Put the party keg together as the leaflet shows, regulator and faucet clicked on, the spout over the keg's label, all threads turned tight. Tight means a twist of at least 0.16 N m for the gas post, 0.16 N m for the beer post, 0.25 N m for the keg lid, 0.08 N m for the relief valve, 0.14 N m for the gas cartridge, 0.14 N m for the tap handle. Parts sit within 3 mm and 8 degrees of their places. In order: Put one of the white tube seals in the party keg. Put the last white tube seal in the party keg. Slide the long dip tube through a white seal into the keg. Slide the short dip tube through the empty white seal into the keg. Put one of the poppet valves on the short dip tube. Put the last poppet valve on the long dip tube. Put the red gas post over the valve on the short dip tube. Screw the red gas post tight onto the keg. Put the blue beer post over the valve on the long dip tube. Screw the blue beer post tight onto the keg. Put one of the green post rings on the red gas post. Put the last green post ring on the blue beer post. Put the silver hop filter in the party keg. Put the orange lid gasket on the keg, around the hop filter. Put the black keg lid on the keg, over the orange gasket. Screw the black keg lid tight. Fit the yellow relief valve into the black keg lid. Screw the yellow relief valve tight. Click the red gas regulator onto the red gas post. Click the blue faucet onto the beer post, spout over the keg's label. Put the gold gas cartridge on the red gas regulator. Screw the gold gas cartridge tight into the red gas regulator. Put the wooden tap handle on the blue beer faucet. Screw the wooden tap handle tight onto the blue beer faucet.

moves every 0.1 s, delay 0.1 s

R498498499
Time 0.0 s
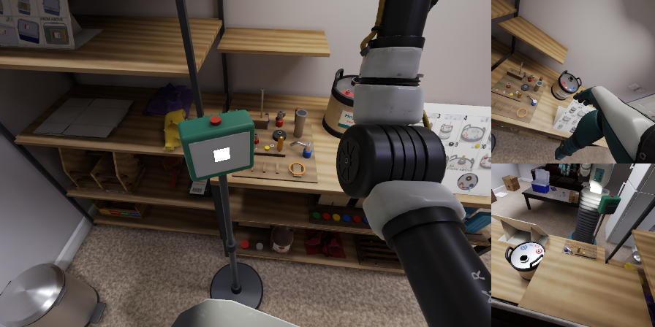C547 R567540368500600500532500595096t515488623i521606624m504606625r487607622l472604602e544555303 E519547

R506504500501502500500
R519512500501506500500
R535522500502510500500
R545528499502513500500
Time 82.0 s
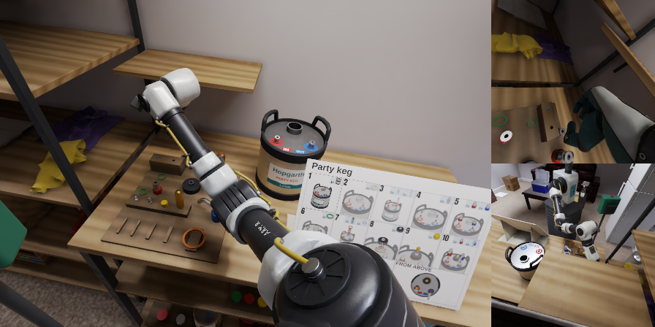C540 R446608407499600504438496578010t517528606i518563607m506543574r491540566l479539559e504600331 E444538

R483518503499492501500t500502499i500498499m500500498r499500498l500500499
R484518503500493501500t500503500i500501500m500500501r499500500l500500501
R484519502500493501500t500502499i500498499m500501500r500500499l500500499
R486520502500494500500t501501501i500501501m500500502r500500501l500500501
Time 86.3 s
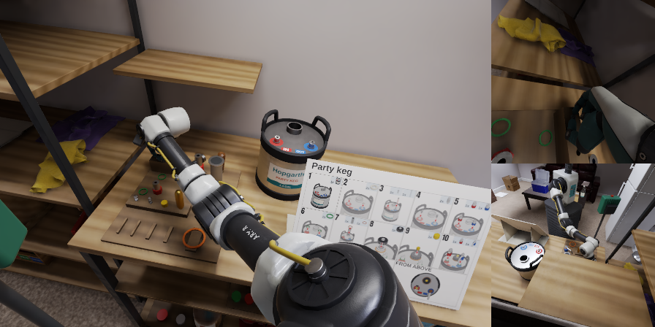C540 R434637410498600502425497566002t517534606i518559608m506543568r490541561l479540555e495600327 E444538

R501489498
R501491499
Ri500499500
Rt500499500i500500501m500500506r500499505l500499505
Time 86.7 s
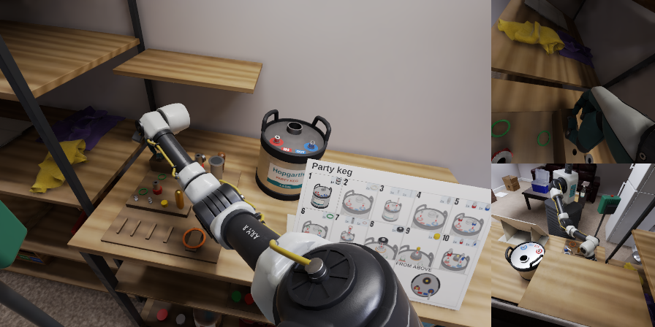C540 R434634410498600502425497567000t517536606i518558607m506543568r490541561l479540555e495600327 E444538

Rt500501500i500499500m500500504r500499504l500499503
Rt500500501i500500501m500500505r500500504l500499504
R500499498r500500502
R501503498
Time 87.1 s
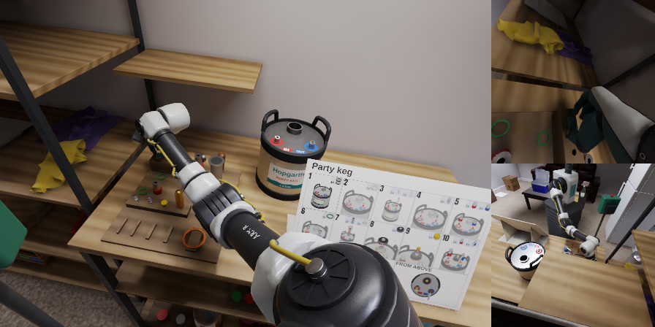C540 R434634410498600502425497566000t518536606i518558608m506543574r490540565l479539559e495600327 E444538

R501506498t500495500i499505500
hold
R500500499
hold
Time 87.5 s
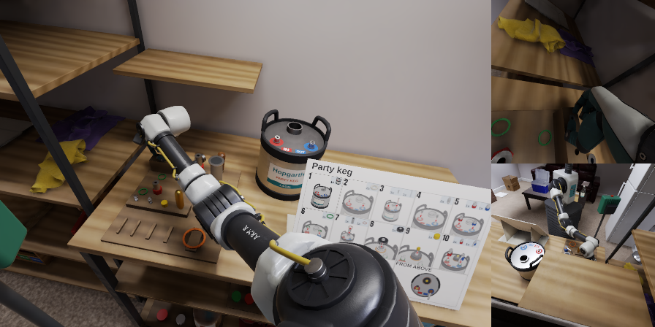C540 R434636410498600502425497566006t517532606i518562608m506543574r490540566l479539560e495600327 E444538

R500498498
hold
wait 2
R501496499500496500500
R501493498500491500500
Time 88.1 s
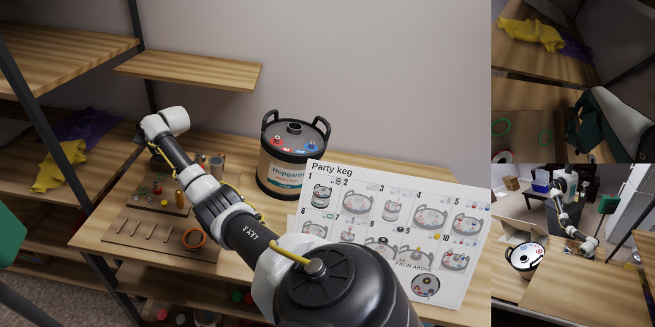C540 R434636410498600502425497566007t517531606i518563608m506543574r490540566l479539560e495600327 E444538

R501488499501488500500
R500487498501487501500
R500494499500491501500
R500504498
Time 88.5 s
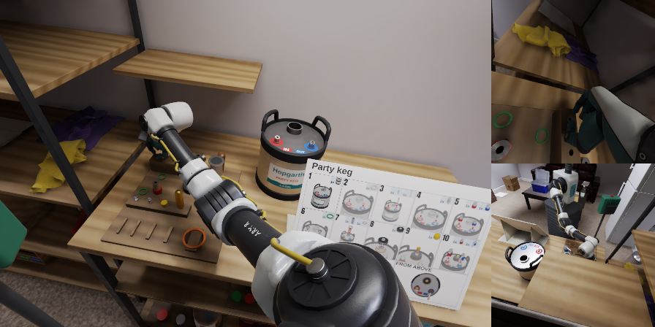C540 R434633410497600502417496556007t517531606i518563608m506543574r490540566l479539560e496598329 E444538

R500507498
R500503498
hold
hold
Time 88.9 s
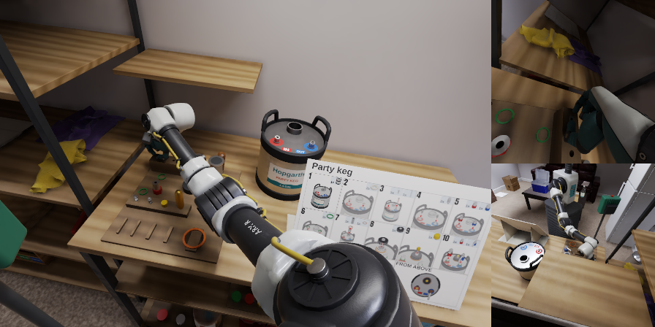C540 R434635410497600502415496553007t517531606i518563608m506543574r490540566l479539560e496597329 E444538

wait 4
R500499499
R500502499
R500503499
hold
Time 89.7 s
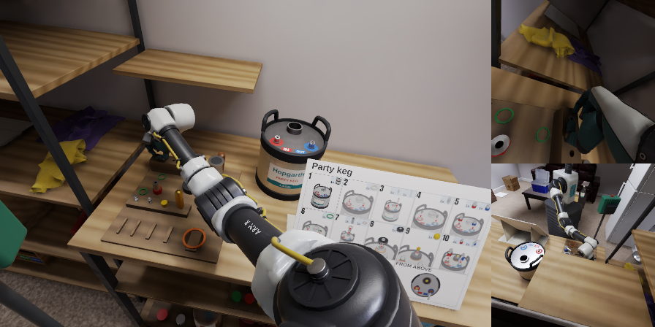C540 R434636410497600502415496553007t517531606i518563608m506543574r490540566l479539560e496597329 E444538

R500500499
hold
R500499498t500501499i500498499
Rt500503499i500497499m500500498r500501498l500500498
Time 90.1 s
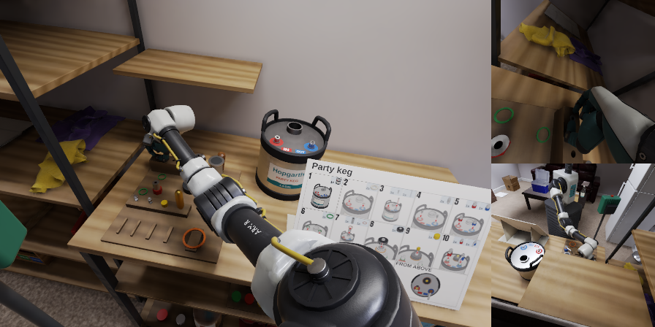C540 R433637411497600502415496553007t517531606i518563608m506543574r490540566l479539560e496597329 E444538

R500500498m500500497r500500497
Ri500498499m500500497l501500497
Rm500500497r500500497
Ri500499500m500500497l501501498
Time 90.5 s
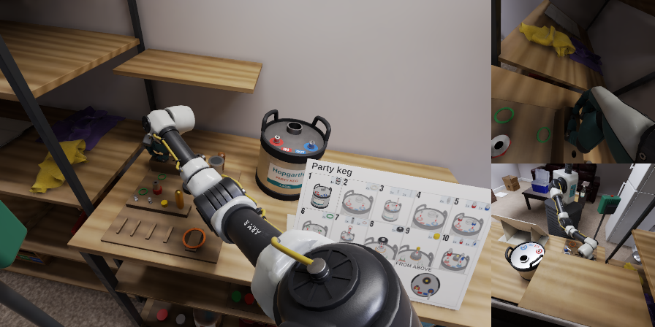C540 R433637411497600502415496553003t517533605i518560607m506543571r490540563l479539557e495597329 E444538

Rt500501500i500499500r500501498
R500498499t500502500i500499500m500501498r500501498l500501499
Ri500499500
Ri500499500l500500499
hold
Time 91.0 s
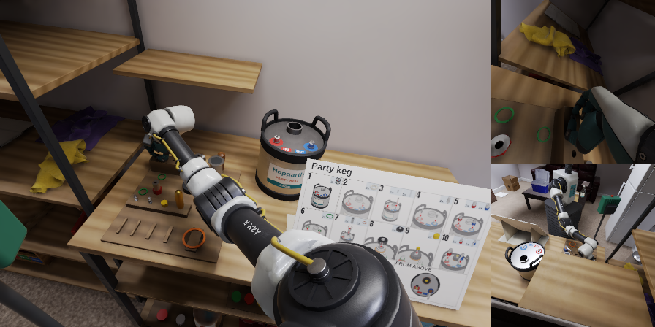C540 R433637411497600502415496553003t517534606i518559607m507544568r490541561l479540555e495597329 E444538

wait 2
R500495498
R500492498
R500489499
R501488499i500499500m500500501
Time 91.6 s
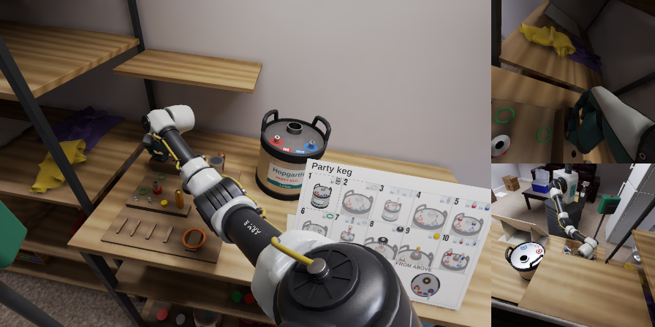C540 R433636410497600502415496553002t517534606i518558607m507544568r490541560l479540555e496597329 E444538

R501491498t500501500r499500501l500500501
R501495498t500500501i500500501m500499504r500499503l500499503
Rt500501500i500499500m500500505r500499505l500499504
Rt500500501i500500501m500500505r500499505l500499504
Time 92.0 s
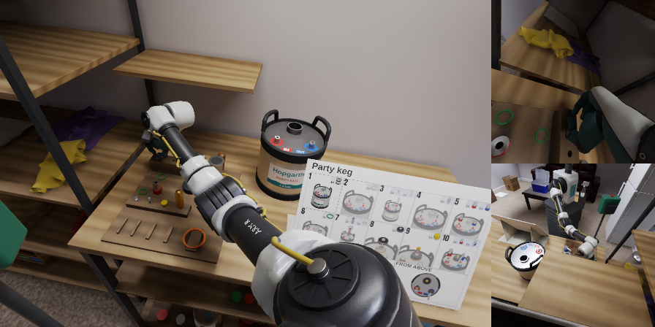C540 R434634410497600502415496553001t517535606i518558607m507544569r490541561l479540556e496597330 E444538

R500499498t500501500m500500502r500500502l500500502
R501503498m500500502r500500501
R501506498t500495500i499505499
R501505498i499505499
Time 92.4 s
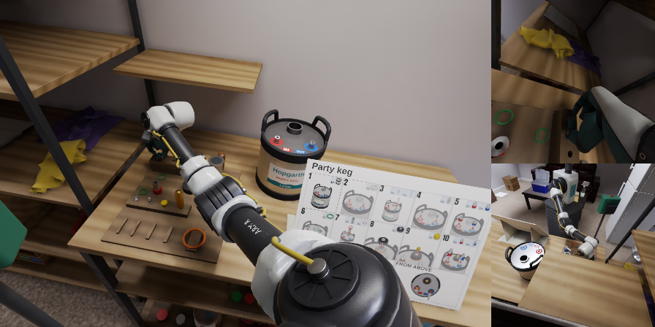C540 R433634410497600502415496553000t518536606i518558608m507543573r490540566l478539559e496597329 E444538

hold
hold
hold
hold
R501490498
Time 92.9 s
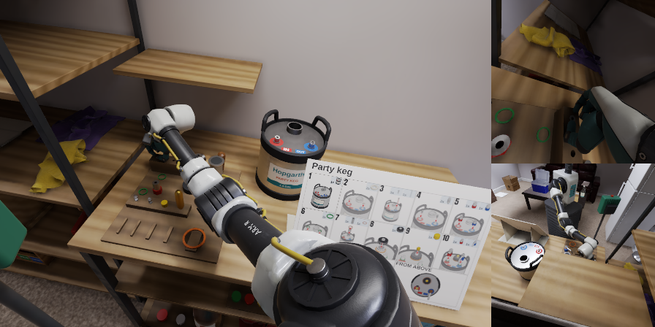C540 R434636410497600502415496553008t517531606i518563607m507544574r490540566l478539559e496597329 E444538

R501484498
R501490499
R500502498
R500507498
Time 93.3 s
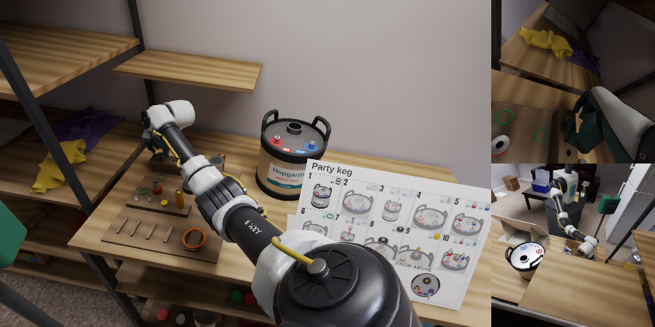C540 R434633410497600502415496553008t517531606i518563607m507544574r490540566l478539559e496597330 E444538

hold
hold
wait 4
R501499499
R500502499
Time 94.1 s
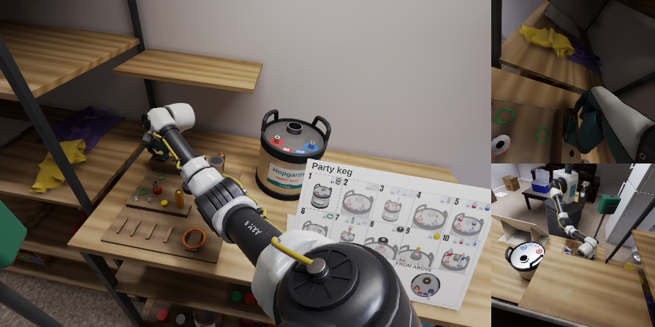C540 R434635410497600502415496553008t517531606i518563607m507544574r490540566l478539559e496597329 E444538

R500503499
R499502498
R500500498
hold
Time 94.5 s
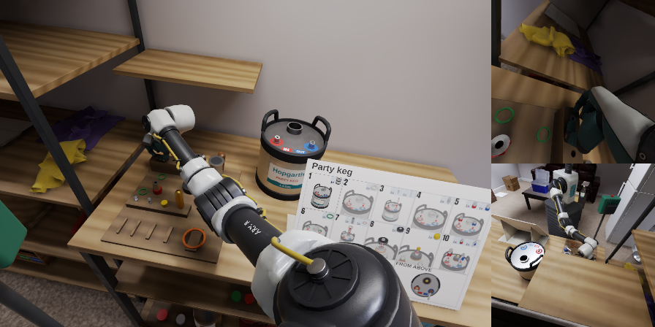C540 R434637410497600502415496553008t517531606i518563607m507544574r490540566l478539559e496597329 E444538

R501499498t500505500i500495500
hold
hold
R500499499t500500501i500501500
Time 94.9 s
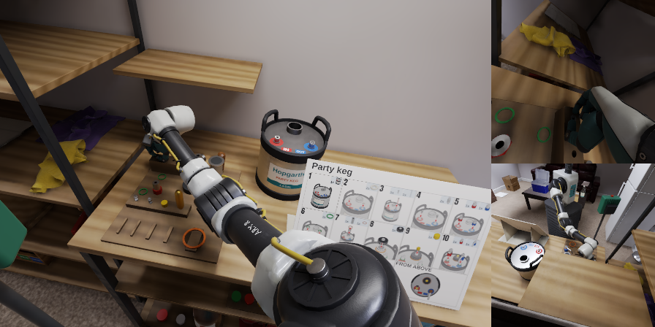C540 R434637410497600502415496553003t517534606i518559608m507544574r490540566l478539559e496597329 E444538

Rt500500499i500499499m500500498r500500499l501500499
Rm500500497r500500497l501501498
Rt500501499i500497499m500500497l501500497
Rm500500497r500500497
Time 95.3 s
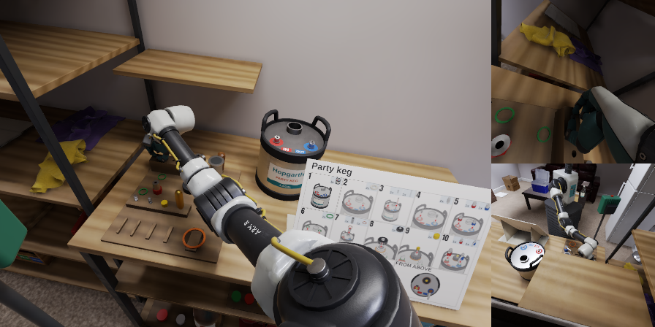C540 R433637410497600502415496553003t518534606i518559607m507544573r490540565l479539558e495597329 E444538

Rm500500497r500501498l500500498
Rm500500497r500501498
Ri500498499l500501499
hold
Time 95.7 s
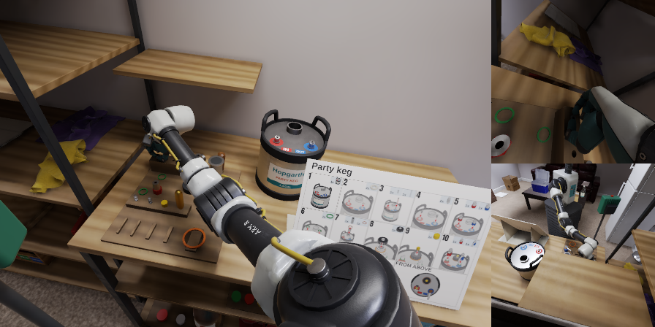C540 R433637410497600502415496553002t518534606i518559607m507544569r490541561l479540555e495597329 E444538

hold
R500496498
R501492498
R501489499
R501488499
